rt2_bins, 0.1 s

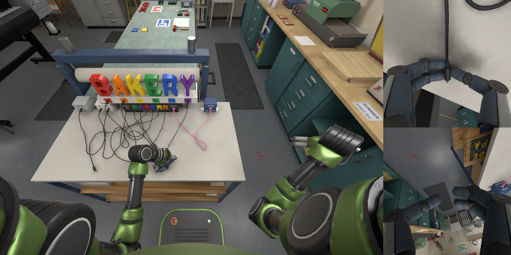R 423 -487 175, 49 11 -86, 11 98 19, 18, tips 0 -18 130, 12 17 130, -12 17 130. L 379 134 0, -4 -4 -100, 52 -85 1, 7, tips 0 13 128, 12 -11 130, -12 -11 131. Base. Head 0 55. Camera 103 -2 760, 57 0 -82, 0 -100 0

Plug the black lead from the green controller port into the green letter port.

0 128 128 128 128 128 128 219 128 128 128 128 128 128 128 128 128 128 128 128 128 128 128 249 128 126 127 128 130 127 128 129 127 128 128 128 128 128
